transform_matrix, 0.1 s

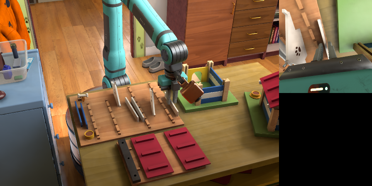R 599 14 40, 0 0 -100, 21 98 0, 17. Camera 1525 -630 839, -73 39 -56, 47 88 -1
matrix: -0.978 0.206 -0.001 0.599 0.206 0.978 0.001 0.014 0.001 0.000 -1.000 0.040; gripper: 0.017

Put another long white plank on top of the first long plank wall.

matrix: -0.979 0.206 0.000 0.599 0.206 0.979 0.001 0.014 0.000 0.001 -1.000 0.032
